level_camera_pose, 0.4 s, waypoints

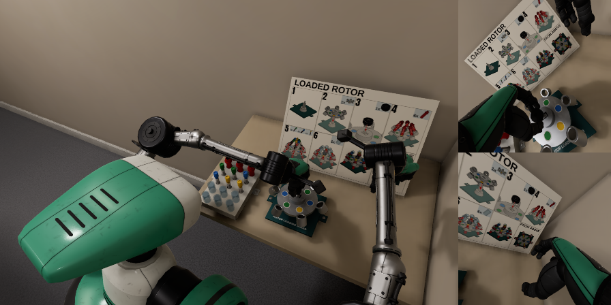R 320 659 463, 0 100 0, 76 0 65, 59, tips 15 10 124, 24 83 126, 6 84 125, -10 40 66, -21 39 59. L 107 720 498, 0 100 -1, -57 -1 -82, 23, tips 15 -28 124, 24 -66 125, 7 -66 125, -10 -43 56, -22 -42 51. Base. Camera 806, -9 73 67, 99 12 0
R580665366500600500576500565059t500500500i500500500m500500500r500500500l500500500 L527680375500600499443499418023t500500500i500500500m500500500r500500500l500500500 B500500500

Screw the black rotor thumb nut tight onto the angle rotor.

R580665366500600500577500564060 L528681375500600499443499418008t501487497i499507498m500506498l501501501 B501500500
